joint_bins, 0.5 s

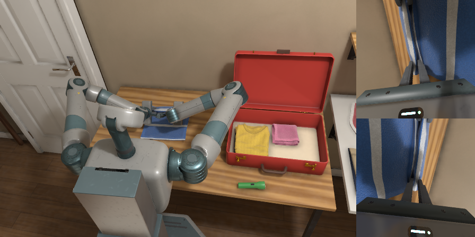R joints 94 24 -117 120 29 -81 24, 666 -86 789, 76 -2 -65, 65 -2 76, 16. L joints 97 25 -122 121 28 -77 25, 665 94 789, 76 -2 -65, -65 2 -76, 16. Torso joints 575. Base. Camera -578 -393 2050, 67 19 -72, 15 -98 -11

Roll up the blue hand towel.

147 131 139 116 192 152 97 52 151 130 134 115 196 157 94 53 127 128 128 128
